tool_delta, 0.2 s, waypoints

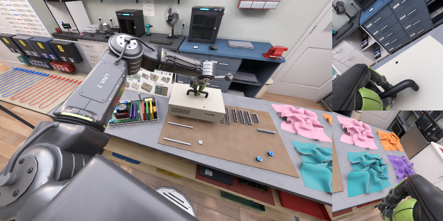R 566 352 -13, 0 100 0, 89 0 46, 0, tips 14 43 123, 24 50 125, 6 51 126, -10 41 60, -21 40 55. L 184 417 506, 0 100 1, -13 1 -99, 0, tips 16 -46 122, 24 -53 125, 3 -46 122, -10 -41 57, -22 -42 52. Base. Head 28 48. Camera 571, 0 74 67, 100 0 0

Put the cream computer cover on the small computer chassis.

R499500500500500500500t502503499i500499500m500498499r500500500l500500499 L500500488500500500500t503477488i496515494m502507496r499500500l500500500 B500500500
